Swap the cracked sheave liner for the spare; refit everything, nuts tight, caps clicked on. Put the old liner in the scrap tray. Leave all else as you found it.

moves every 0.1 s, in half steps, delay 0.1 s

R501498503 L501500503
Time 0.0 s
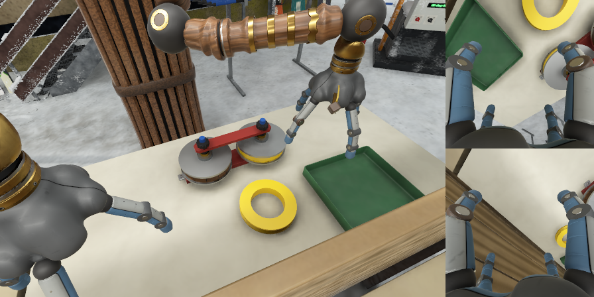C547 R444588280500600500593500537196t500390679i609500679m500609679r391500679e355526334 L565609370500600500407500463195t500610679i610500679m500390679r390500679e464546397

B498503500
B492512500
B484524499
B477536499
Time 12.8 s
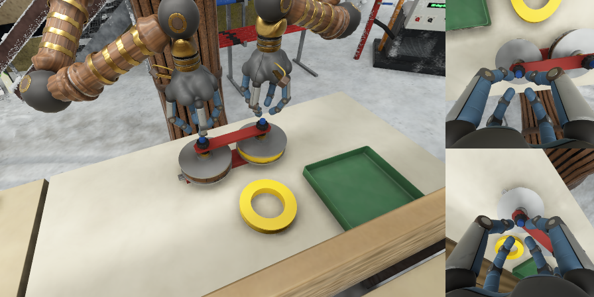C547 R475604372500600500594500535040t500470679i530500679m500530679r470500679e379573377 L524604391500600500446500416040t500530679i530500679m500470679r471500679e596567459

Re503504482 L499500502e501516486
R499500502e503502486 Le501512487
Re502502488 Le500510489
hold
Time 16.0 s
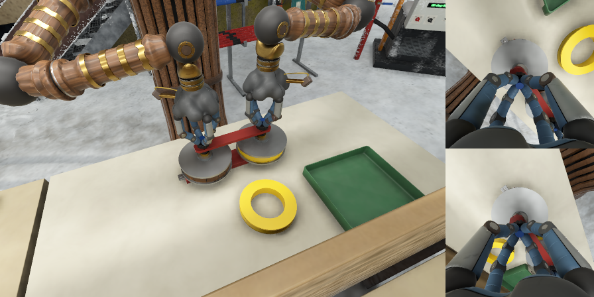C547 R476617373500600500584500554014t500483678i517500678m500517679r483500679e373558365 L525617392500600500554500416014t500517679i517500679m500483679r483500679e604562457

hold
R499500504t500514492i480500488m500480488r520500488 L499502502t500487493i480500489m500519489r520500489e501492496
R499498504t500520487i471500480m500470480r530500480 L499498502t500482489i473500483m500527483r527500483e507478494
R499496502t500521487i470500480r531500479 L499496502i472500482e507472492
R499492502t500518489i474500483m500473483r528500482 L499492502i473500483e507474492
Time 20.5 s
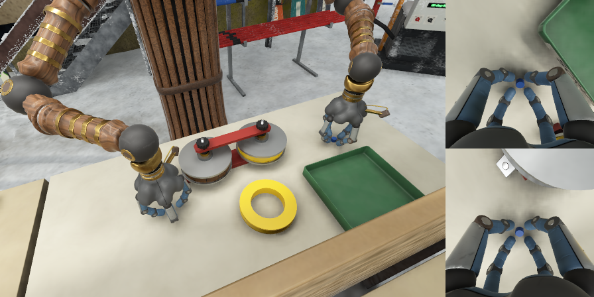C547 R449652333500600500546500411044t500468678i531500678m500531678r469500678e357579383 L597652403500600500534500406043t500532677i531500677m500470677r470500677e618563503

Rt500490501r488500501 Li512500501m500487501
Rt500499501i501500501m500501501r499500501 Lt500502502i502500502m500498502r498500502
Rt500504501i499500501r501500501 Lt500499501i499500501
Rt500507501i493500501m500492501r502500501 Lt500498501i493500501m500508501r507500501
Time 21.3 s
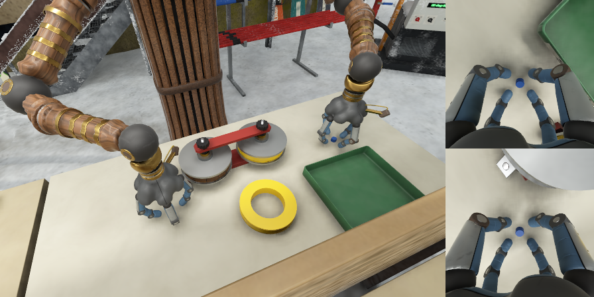C547 R449652334500600500546500411055t500463679i538500679m500537679r462500678e357579383 L597652403500600500534500406056t500538679i538500679m500462679r462500679e618563503

Rt500503499i495500499m500495499r504500499 Lt500495498i492500497m500510497r509500497
Rt500506498i491500497m500491497r508500497 Lt500495498i491500497m500510497r509500497
hold
Rr506500498
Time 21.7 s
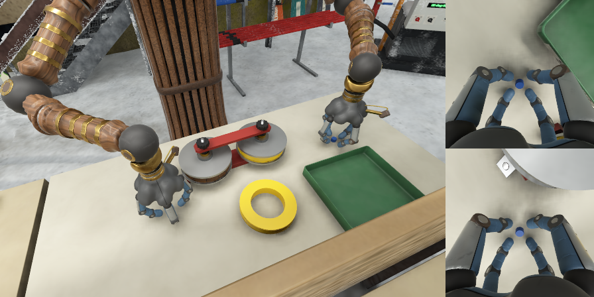C547 R449653334500600500546500411045t500467677i531500677m500531677r467500677e357579383 L597653402500600500534500406043t500533677i529500676m500471676r471500676e618563503

Rt500503499i497500499m500496499r503500499 Lt500497500
Rt500496502i506500503m500506503r495500503 Li499500500m500502500r502500500
Rt500494503m500507503 Lt500503503i508500503m500492503r493500503
Rt500493504 Lt500505503r492500503
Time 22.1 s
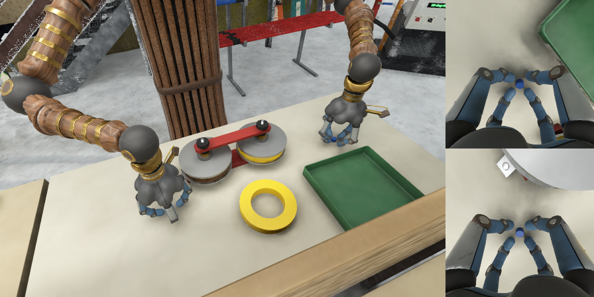C547 R449653334500600500546500411039t500470676i529500676m500528676r470500676e357579383 L597653403500600499534499406038t500531677i527500676m500473676r473500676e618563504

Rt500491503i507500502m500508502r493500502 Lt500508504i509500503m500490503r490500503
R499496504t500487502i511500501m500511501r490500501 L497496503t500513503i510500502m500488502r488500502
R499490504t500486502i512500501m500512501r489500501 L497490501t500514502i510500501m500487501r488500501
R499476502t500489501i506500500m500506500r495500500 L498476499t500513501i506500500m500492500r493500500
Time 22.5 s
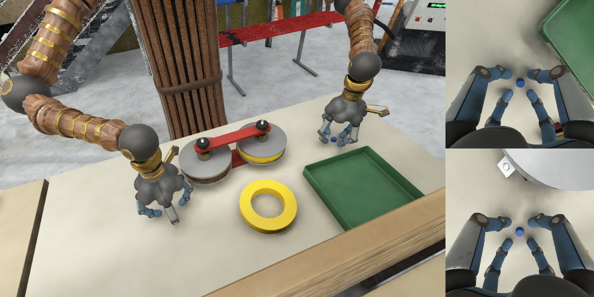C547 R449652334500600500547500412061t500459680i539500679m500539679r461500679e357578383 L597652403500600500534500406057t500539680i538500679m500462679r462500679e618563504

R499458502t500505499i496500500m500496500r504500500 L497458501t500498500i497500500m500503500r504500500
R499440502500502500500i494500500m500495500r505500500e498474482 L499432504500502500500t500490498i491500498m500509498r509500498
R499428504500506500500t500508499m500495500r505500500e499470480 L499410504500504500500t500496499i498500500m500501500r501500500e519450495
R497414501500514500500t500502499i498500499m500498499e502468479 L500392500500508500500t500495499i498500500m500503500r503500500
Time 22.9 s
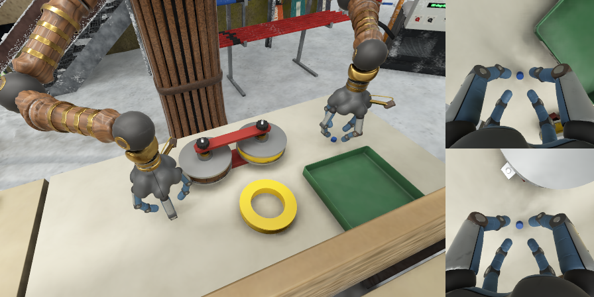C547 R450642334500600500545500411060t500460679i538500679m500539679r461500679e356575381 L597641403500600500533500405057t500539679i536500678m500463678r463500678e620559504

R497406501500520500500t500507498i491500497m500490497r509500497e504470480 L498384499500512500500t500493497i492500497m500508497r508500497
R498402499500528500500t500503500i498500500m500498500r502500500e501450470 L494384500502516501500t500498500i499500500m500501500r501500500
R501404503502534501500t500505498i493500497m500493497r507500497e493414458 L487394499502522501500t500497499i495500498m500505498r505500498
R503412508502542501500t500511495i484500493m500485493r516500493e494412461 L464424494502526501500t500492497i488500495m500512495r512500495
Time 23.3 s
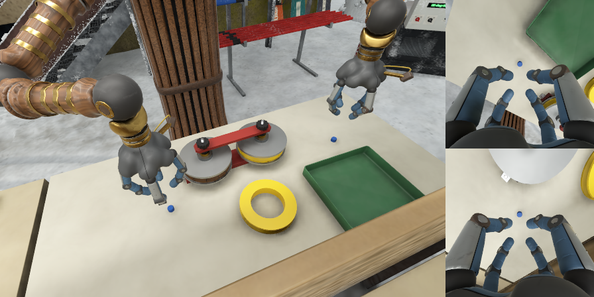C547 R450621334500600499529499404049t500465678i533500678m500534678r467500678e355567377 L597616403501600500523500403049t500535678i533500677m500466677r467500677e624545504

R508428518500548500500t500499501i502500501m500502501r497500501e499426470 L435454492501530503500t500499500i499500500m500501500r501500500
R522454537501554498500i507500503r493500503e509452478 L406480487502534501500t500495498i493500498m500507498r507500498
R537476555501558498500e517466479 L389492483500536500500t500506503i510500504m500491504r491500504
R545492571502560501500e528478479 L381500482500538500500
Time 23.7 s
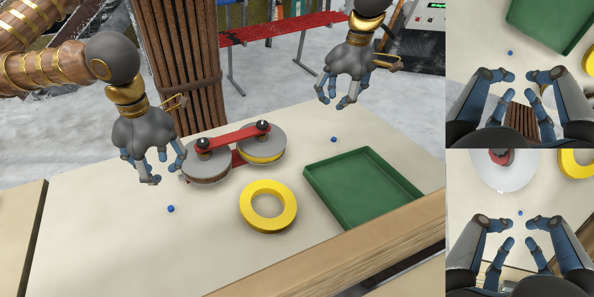C547 R452608338500600499497499400045t500467678i530500677m500531677r469500677e354551370 L584607401500600500502500400040t500531677i528500676m500471675r472500676e625538497

R548496576502562501500e534500483 L384500485499538502500
R552500582501562498500e543524489 L384500485499538502500
R553500585501560498500e549530489 L382500484500536500500m500499501
R554500583501556498500e553498480 L380498483500534500500
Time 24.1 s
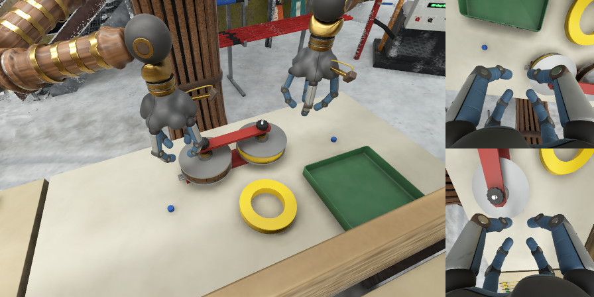C547 R463608354500600500452499412051t500464679i535500678m500535679r465500679e360551367 L559608397500600500474500404051t500535679i535500678m500465678r465500678e622539480

R549504577500552500500e551492479 L382498484501532503500
R538518562500546500500e547516490 L392506486501528503500
R528534545503540499500e532536502 L408518488499524502500
R516544525503532499500 L439538491499518502500
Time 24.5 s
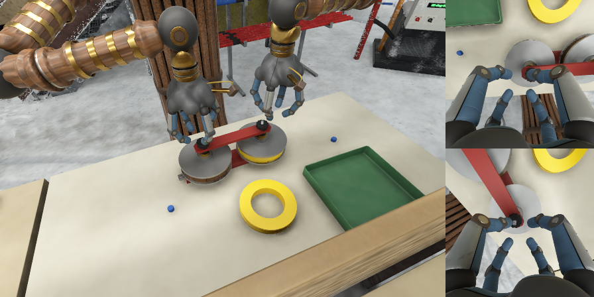C547 R474609370499600499422499438051t500464679i535500678m500535679r464500679e371552363 L534608393501600501451501413052t500536679i535500678m500464679r465500678e613540459

R505546510501524498500 L471556497499514502500
R500538504501516498500 L491552501497510501500
R501526503500508500500t500503499i499500500m500499500r502500500 L499536504t500498500i499500501m500502500r501500501
R499514502500504500500t500506499i493500500m500496500r505500500 L501516503500502500500t500495500i493500501m500505500r507500501
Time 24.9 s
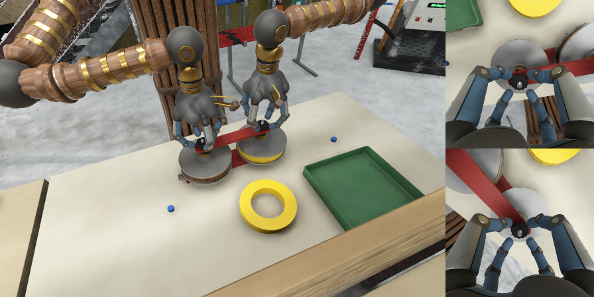C547 R476619373500600501411500455051t500464679i535500678m500535679r464500679e373560366 L525619391500600500441500419052t500536679i536500678m500464679r465500678e609546453

Rt500505500i491500500 Lt500495500i494500500m500505500r504500500
R497498501498500499500t500504500i496500500m500496500r505500500 Lt500495500i494500500m500505500r506500500
Rt500504500i495500500m500496500r505500500 Lt500495500i495500500m500505500r505500500
Rt500504500i500499500m500496500r505500500 Lt500498499i496500498m500504498r504500498
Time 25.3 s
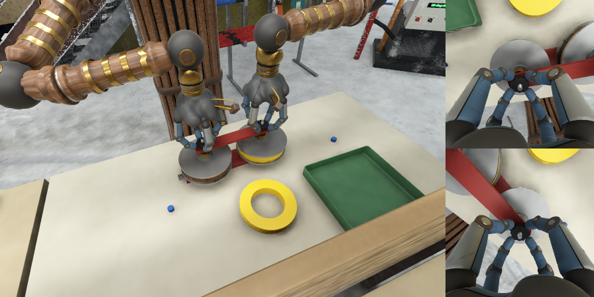C547 R476621373500600500410500456042t500470679i530500679m500531679r470500679e373561366 L525621392500600501440501420041t500530679i530500679m500470679r470500679e608547453

Rt500501500i499500500m500498500r501500500 Lt500493496i488500494m500511494r512500494
Rt500505497i491500495m500493496r508500496 L499500502t500488493i482500490m500518490r519500489
Rt500510494i482500491m500485492r515500492 Li482500491m500518491r520500490
Rt500513493i479500489m500482490r519500490 Lt500488494i481500490m500519491r521500489
